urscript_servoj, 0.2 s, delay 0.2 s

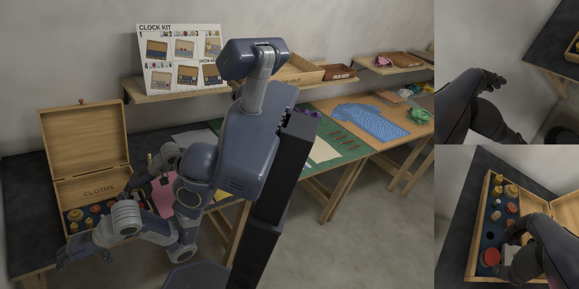R joints -21 5 -23 112 -6 -81 12, 360 43 96, -2 -1 -100, 85 53 -2, 40, tips 15 19 125, 24 74 125, 6 75 126, -10 40 66, -21 39 59. L joints 2 8 50 136 11 -108 -22, 309 382 194, 0 0 -100, -91 -42 0, 96, tips 15 12 123, 21 -106 124, 4 -106 125, -13 -107 122, -28 -104 102. Torso joints 615. Base. Camera -90 742 996, 21 -78 -59, -92 -36 15
servoj([-0.3743, 0.0884, -0.3975, 1.9465, -0.0967, -1.4111, 0.2094]) # right
rq_move(149) # right
set_thumb([0.015, 0.019, 0.125]) # right
set_index([0.024, 0.074, 0.125]) # right
set_middle([0.006, 0.075, 0.126]) # right
set_ring([-0.010, 0.040, 0.066]) # right
set_little([-0.021, 0.039, 0.059]) # right
servoj([0.0270, 0.1469, 0.8789, 2.3700, 0.1946, -1.8789, -0.3812]) # left
rq_move(0) # left
set_thumb([0.015, 0.012, 0.123]) # left
set_index([0.021, -0.106, 0.124]) # left
set_middle([0.004, -0.106, 0.125]) # left
set_ring([-0.013, -0.107, 0.122]) # left
set_little([-0.028, -0.104, 0.102]) # left
set_torso([0.615])
set_base([0.000, 0.000, 0.0000])

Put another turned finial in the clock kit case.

servoj([-0.3756, 0.1135, -0.3964, 1.9592, -0.0861, -1.4555, 0.2101]) # right
set_thumb([0.015, 0.020, 0.125]) # right
set_index([0.023, 0.074, 0.125]) # right
set_base([0.000, 0.000, -0.0001])
